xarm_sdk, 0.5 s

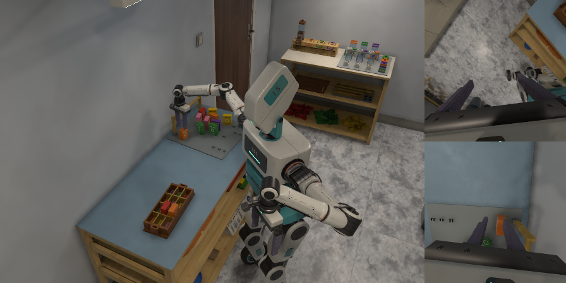R 251 -737 141, 0 1 -100, 48 -88 -1, 44. L 330 399 376, 0 0 -100, 0 -100 0, 128. Base. Camera 830 1096 1481, -31 -73 -61, -91 41 -2
right.set_servo_cartesian([251.5, -736.7, 140.8, -179.4, -0.2, 28.4])
right.set_gripper_position(292)
left.set_servo_cartesian([329.9, 399.3, 376.3, 179.9, 0.0, 0.0])
left.set_gripper_position(850)
base.move(0.0, 0.0, 0.0)

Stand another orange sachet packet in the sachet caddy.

right.set_servo_cartesian([231.5, -779.8, 117.6, -180.2, 0.1, 27.6])
left.set_servo_cartesian([329.9, 399.2, 376.3, 179.9, 0.0, 0.0])
